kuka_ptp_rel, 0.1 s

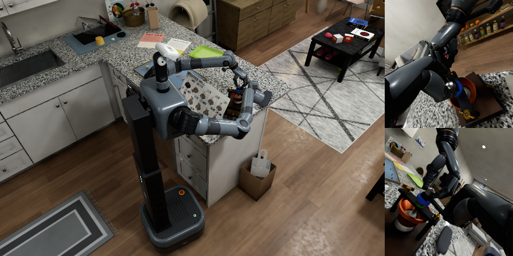R joints 61 27 -60 72 91 -18 -28, 709 109 211, 29 49 -82, 42 71 57, 0, tips 17 36 123, 24 48 123, 6 56 125, -14 43 56. L joints 49 50 -39 90 75 -65 -12, 665 174 223, -1 1 -100, -66 75 1, 22, tips 18 -26 123, 25 -64 124, 6 -66 124, -13 -41 58. Torso joints 840. Base. Camera -353 -1154 1494, 31 63 -71, 89 -46 -2

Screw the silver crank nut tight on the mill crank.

R: PTP_REL {A1 -0.02, A2 0.00, A3 0.02, A4 0.00, A5 0.03, A6 0.00, A7 -0.05}
L: PTP_REL {A1 -1.33, A2 -0.44, A3 -1.10, A4 3.04, A5 -9.98, A6 -1.63, A7 15.14}
L: GRIP(18.4)
